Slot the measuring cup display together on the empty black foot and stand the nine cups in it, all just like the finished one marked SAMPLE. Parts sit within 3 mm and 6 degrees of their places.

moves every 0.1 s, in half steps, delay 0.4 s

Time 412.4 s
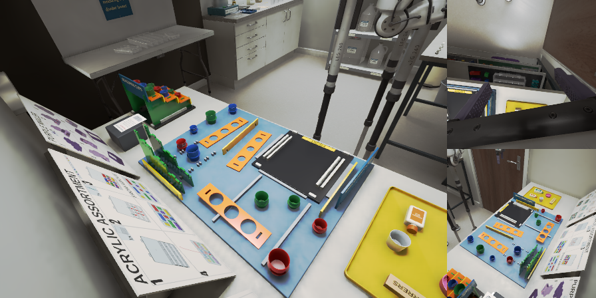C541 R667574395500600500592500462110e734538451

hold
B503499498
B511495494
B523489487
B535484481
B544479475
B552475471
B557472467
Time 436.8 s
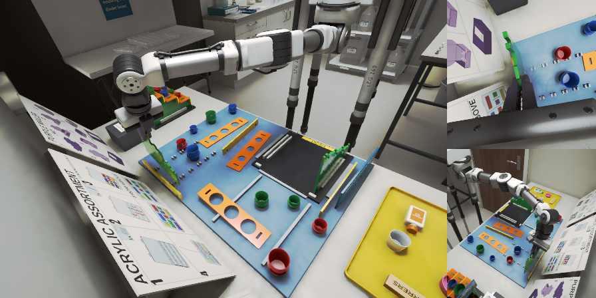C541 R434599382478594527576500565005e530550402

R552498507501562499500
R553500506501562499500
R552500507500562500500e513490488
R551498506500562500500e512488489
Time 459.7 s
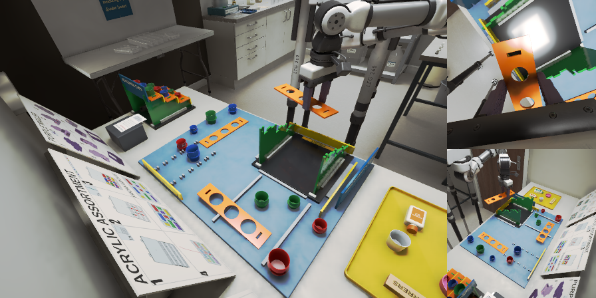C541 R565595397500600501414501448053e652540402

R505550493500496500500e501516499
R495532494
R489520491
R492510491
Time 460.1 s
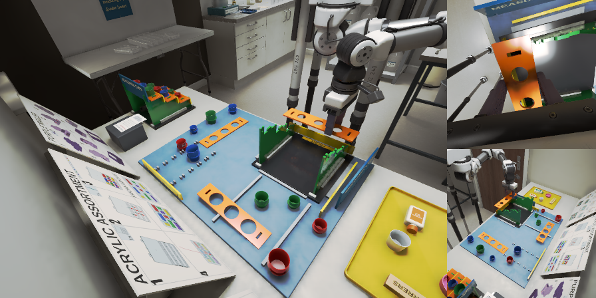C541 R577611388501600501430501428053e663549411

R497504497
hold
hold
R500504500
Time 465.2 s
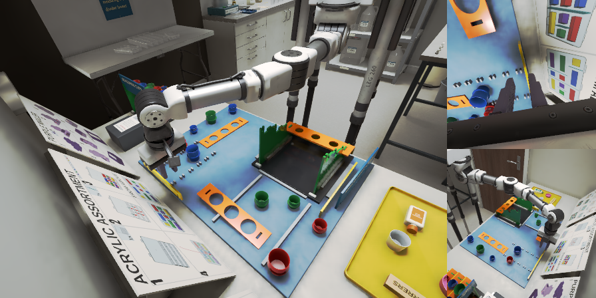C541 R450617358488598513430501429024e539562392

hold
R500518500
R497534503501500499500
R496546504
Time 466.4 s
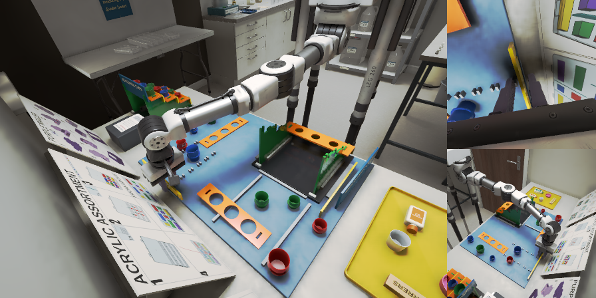C541 R448634360488598513430501429024e532570398

hold
hold
hold
hold
R500492500
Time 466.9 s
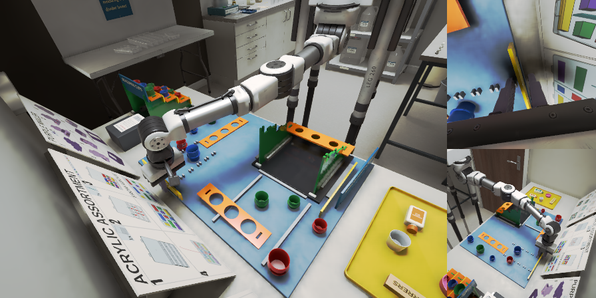C541 R448634360488598513430501429019e532570398

R500476500
R507448502
R521422503
R525428501
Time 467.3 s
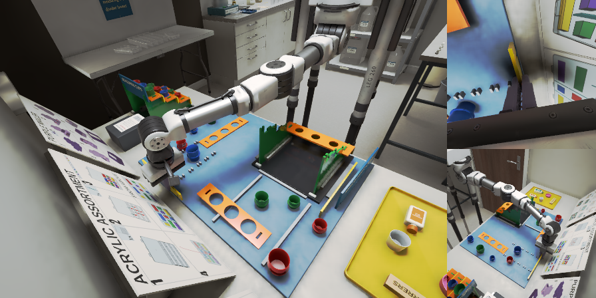C541 R448634360488598513430501429004e532570398

R515460502
hold
hold
hold
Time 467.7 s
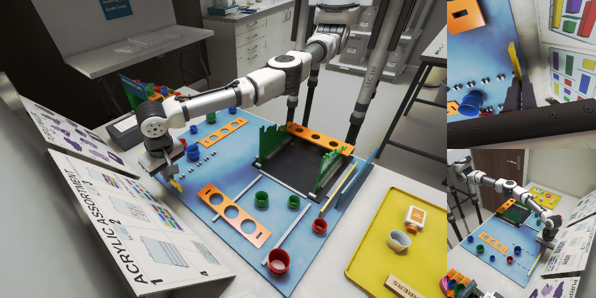C541 R450622360488599512430501429004e536565394

R503480500
R510460502
R534434505e548462470
R560422508e580454455
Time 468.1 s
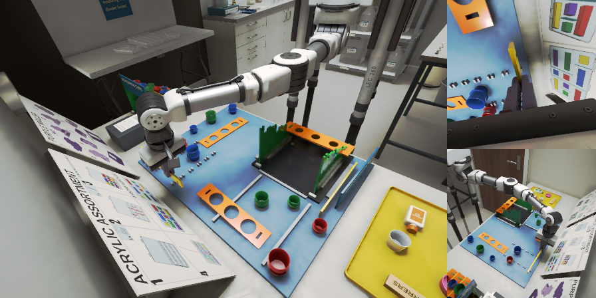C541 R451619360488598513430501429004e539563392

R591420512e612454445
R612434518e630464448
R626448518e641468457
R631458520501500499500e642476470
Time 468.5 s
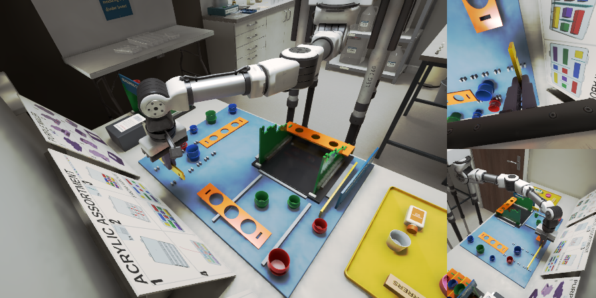C541 R455610361488598513430501429004e543559389

R635468522e641482481
R635474522e638484492
R636476520
R635476522501498499500
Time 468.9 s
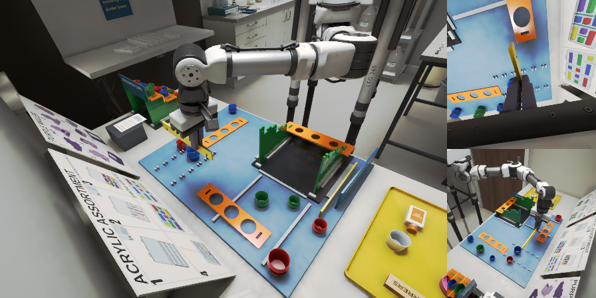C541 R478597364488598512430500429004e569551379

R635478522e631498520
R636482520e629500530
R636484520e627502540
R636490520e625508549
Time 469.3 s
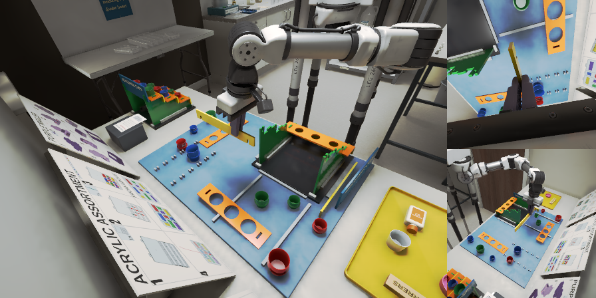C541 R506591369488599512430500429004e598547377

R636498520e623512559
R636510520e619524568
R631530520e615538574
R619550519e599548575
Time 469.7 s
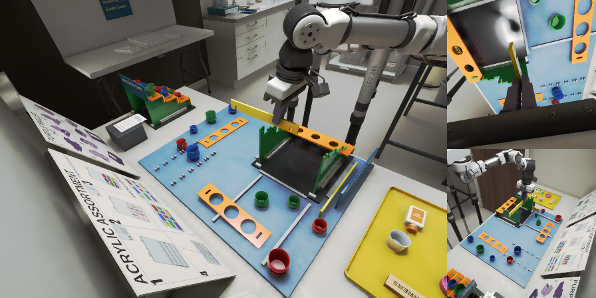C541 R534588373487599512431500428004e624547382

R587570513e573552561
R552580507e549552542
R524572503e520542520
R508552500500500500500
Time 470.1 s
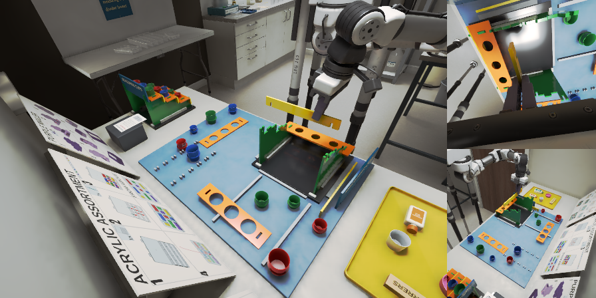C541 R561591377487598512431500428004e649552396

R500526500
hold
hold
hold
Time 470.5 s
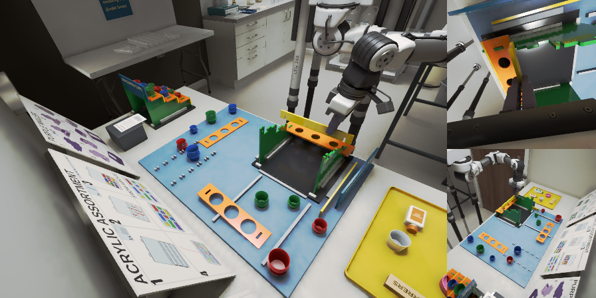C541 R571606379488598513430501428004e660562405

R502506496
R502514496
R502520496
R501522499
R500524500
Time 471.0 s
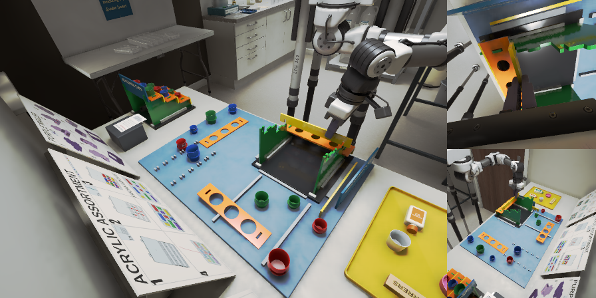C541 R571608379488598512431500428004e660564406

R499524501
R500524500e503506503
R500524500
R500516500
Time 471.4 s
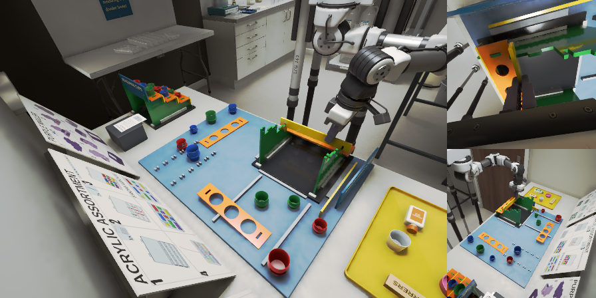C541 R571612378488598512431500428004e660566406

hold
hold
R500502500500500500511
hold
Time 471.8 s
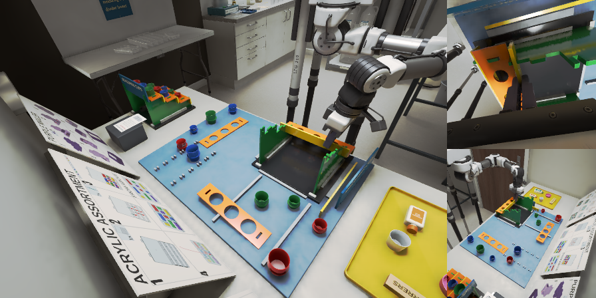C541 R571617378487598512431500428004e661568406

hold
R500502500
R500492500
R500476500
R495454510
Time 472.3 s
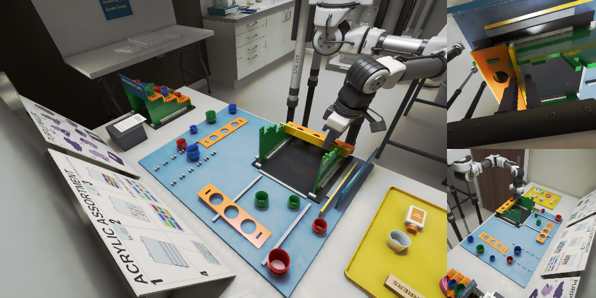C541 R571618378487598512431500428015e661569406

R486436526499500499500
R467440551497500497535e485454484
R446460578497502497500e472456472
R428482594497502497500e453462456
